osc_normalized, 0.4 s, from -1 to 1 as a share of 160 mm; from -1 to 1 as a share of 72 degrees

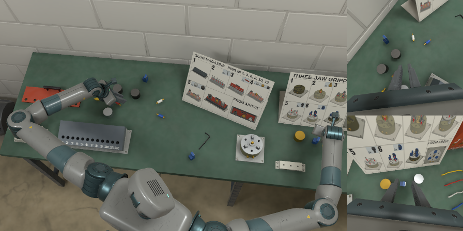R 795 -493 123, 41 1 -91, 3 -100 0, 46. L 532 474 122, 36 -21 -91, -50 -86 0, 19. Base. Camera -92 -252 1846, 35 23 -91, 46 -89 -5

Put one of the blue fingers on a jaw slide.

[0.018, -0.007, -0.349, 0.000, 0.000, 0.003, 0.29, 0.000, 0.000, 0.000, 0.000, 0.000, 0.000, 0.70, 0.000, 0.000, 0.000]
